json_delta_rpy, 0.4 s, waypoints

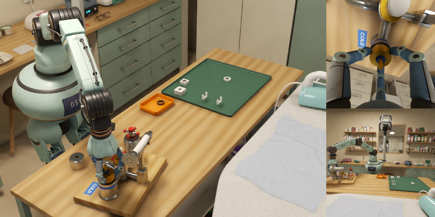R 575 -333 111, 0 0 -100, 100 -9 0, 46, tips 0 -31 146, 27 15 147, -26 16 147. Base. Camera 1333 -1040 996, -51 67 -54, 81 59 -2

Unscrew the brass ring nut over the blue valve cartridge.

{"arm": {"position": {"x": -0.1, "y": 0.0, "z": 0.1}, "rotation": {"roll": 0.0, "pitch": 0.0, "yaw": 33.3}, "grip": 0.19, "thumb": {"thumb_x": 0.0, "thumb_y": 9.8, "thumb_z": -3.2}, "index": {"index_x": -13.1, "index_y": -7.9, "index_z": -5.5}, "middle": {"middle_x": 13.6, "middle_y": -8.2, "middle_z": -6.4}}}
